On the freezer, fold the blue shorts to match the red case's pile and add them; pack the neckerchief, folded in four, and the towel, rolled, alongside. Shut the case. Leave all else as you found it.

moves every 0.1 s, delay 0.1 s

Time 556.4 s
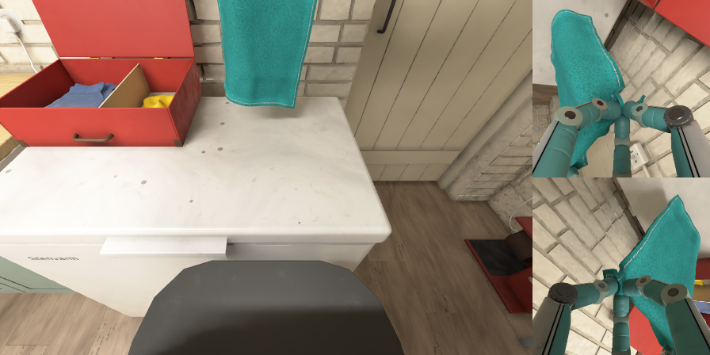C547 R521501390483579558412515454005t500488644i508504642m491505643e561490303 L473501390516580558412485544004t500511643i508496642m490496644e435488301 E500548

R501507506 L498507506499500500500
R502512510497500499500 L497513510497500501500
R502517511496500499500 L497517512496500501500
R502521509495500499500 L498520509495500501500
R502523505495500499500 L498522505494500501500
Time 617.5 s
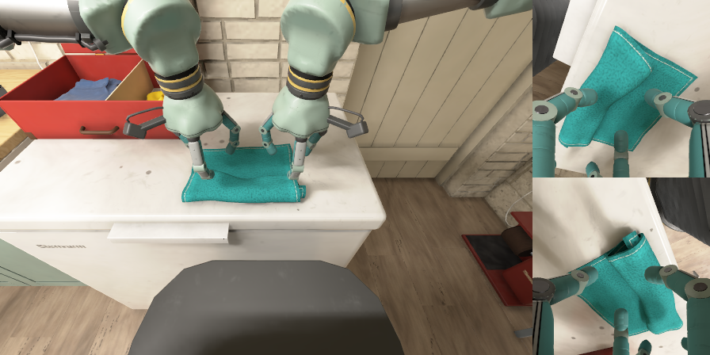C547 R509575332493599510415499448060t500462646i533519646m467519646e579500307 L471575333506599511412501548060t500538646i533481646m467481647e400512305 E500548

R497502494502500500500m501500500 L498502495502500500500m501501499
R495505491504500500500 L496505492504499501500t500499500i499501500
R494508489505500499500 L495508489505499501500t500500501i500500501
R494510488506500499500t500504499i495497499m505497499 L494511488505499502500t500496499i496503499m505503499
R494512487506499499500t500501500i499499500m501499500 L494512488506499502500t500498500i498501500m501500500
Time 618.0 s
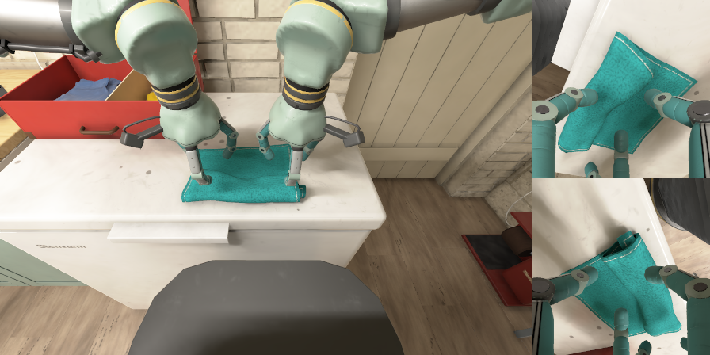C547 R507577330494599514415502448059t500463646i533519646m468519646e578499307 L469577330506599515412498547058t500538647i533481647m469482646e399512305 E500548

R495513488506499499500t500504499i496498499m504497499 L494514489506499502500t500496499i495503499m504502499
R496514490506499498500t500499501i501501501m499501501 L496514490506499502500t500500501i500500501m498499501
R497515492506500498500 L497515492506499501500
R499515494506500499500 L499515494505499501500e502503503
R500516495505500500500 L500515495504499501500t500501500
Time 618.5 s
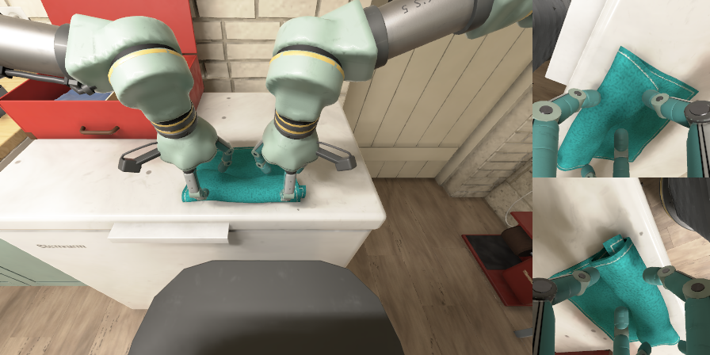C547 R506583327496597523415508448056t500464647i531518647m470518647e574499308 L467583327503597523411492546054t500535647i530483647m470482647e397513304 E500548

R501516496504500500500m499500500 L501515496504500501500
R501516496503500500500 L501516497504500500500
R500515497503500500500 L501515497
R500513498 L500513498502500500500
R500510499502500500500 L500510498502500500500
